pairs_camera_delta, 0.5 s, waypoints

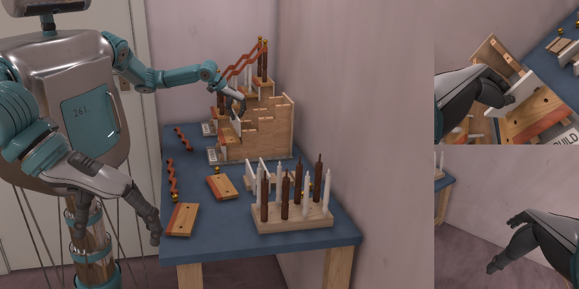R -146 128 545, 10 90 42, 99 -3 -16, 96, tips 15 -12 123, 21 106 124, 4 106 125. L 77 -114 1536, 4 91 42, -99 9 -9, 3, tips 15 -37 125, 21 -56 125, 4 -55 126. Base. Camera 1597, -4 -91 -42

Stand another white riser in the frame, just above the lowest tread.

R: position x=+0 y=+0 z=+1 | L: position x=+6 y=+10 z=+7 rotation rx=+0.1 ry=+0.4 rz=+0.1 grip=-3 thumb thumb_x=+1 thumb_y=-15 thumb_z=-5 index index_x=-1 index_y=+10 index_z=-4 middle middle_x=+0 middle_y=+6 middle_z=-3 | base forward=+0 left=+0 turn_left=+0.0
